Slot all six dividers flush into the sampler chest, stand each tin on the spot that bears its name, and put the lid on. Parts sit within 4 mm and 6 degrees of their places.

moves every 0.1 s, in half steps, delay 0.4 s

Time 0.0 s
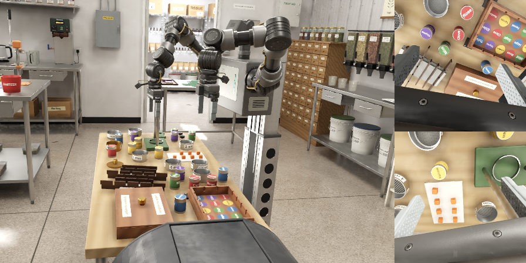C515 R453604695500600500461500592110e474497747 L516580595500600500539500408110e577498598

hold
R500494500 L500494500
R500482500e500482500 L500482500e500482500
R500464500e500464500 L500466502e500464500
R500450502e500452500 L500450502e500452500
R502444502e502448502 L502444502e500450504
R500448500e502452502 L500446500e500452502
R500454500e500456500 L500454500e500456502
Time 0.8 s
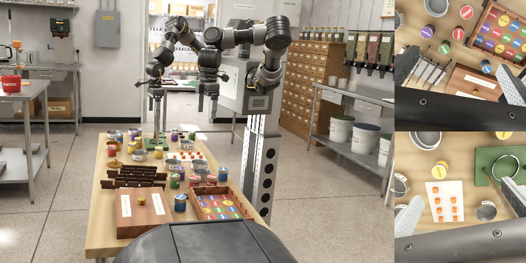C515 R453601695500600500461500592110e474496747 L515578595500600500539500408110e577497598

R500460500e500458500 L500458500e500458500
R500462500e498460498 L500462500e500458498
R500472502e496466497 L500472500e497464494
L500486502
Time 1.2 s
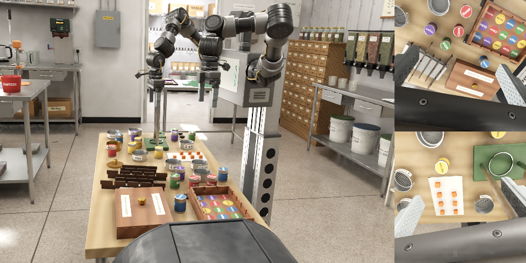C515 R453590695500600500461500592110e475486748 L516567595500600500539500408110e577487598

hold
hold
hold
hold
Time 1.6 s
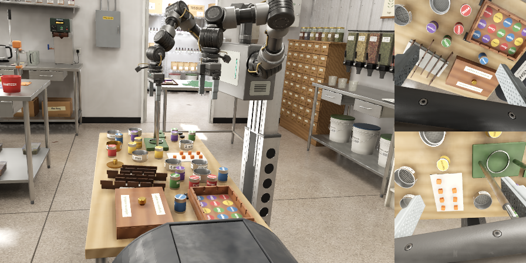C515 R453583696500600500461500592110e474477747 L516560595500600500539500408110e577478598

R500494500
R500476500
R500452502 L500500500
R502426514
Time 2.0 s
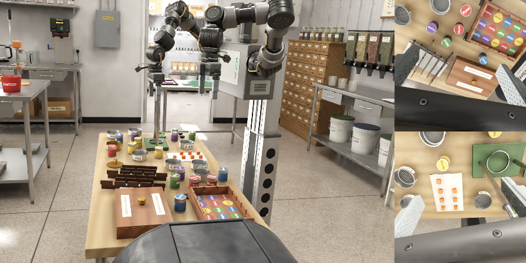C515 R453584695500600500461500592110e474477747 L516560595500600500539500408110e577478598

R506414532
R510432565500506500500
R512458595500510500500
R512482611500514498500e481470603
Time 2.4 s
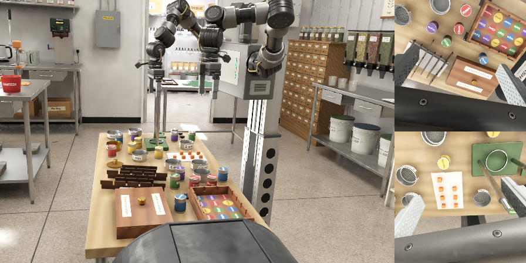C515 R453577696500600500461500592110e476474748 L516560595500600500539500408110e577478598

R512494613500516498500e460492614
R512500613502516500500e449510621
R512502615502518500500e451520625
R514500613502518500500e463524622
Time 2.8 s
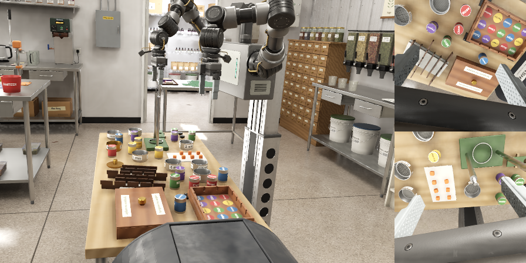C515 R455565710499600500465500594110e479463762 L516560595500600500539500408110e577478598

R516500617500518500500e473526624
R516500615500518500500e481530623
R514500615502520500500e495530620
R512500613502520500500e501538619
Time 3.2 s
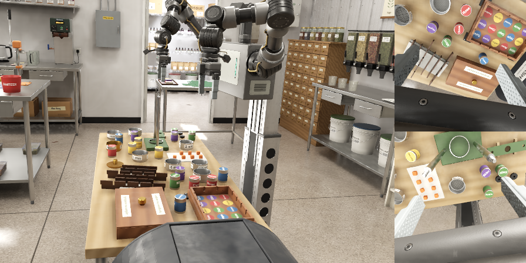C515 R458565737500600500478500598110e468465793 L516560595500600500539500408110e577478598

R514500613502518498500e513538619
R514500613502518498500
R514500615502518500500
R514500611502516500500
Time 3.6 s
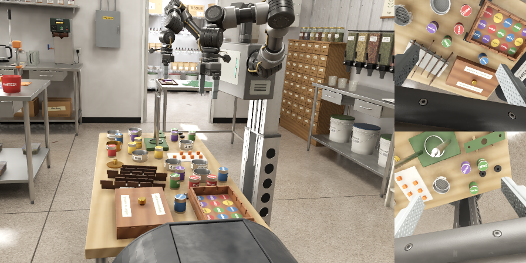C515 R461565761499600499492501600110e467472819 L516560595500600500539500408110e577478598

R513500605502514500500
R510500583502510500500e546530577
R507500560502506498500e550498548
R504498532502504498500e537484520
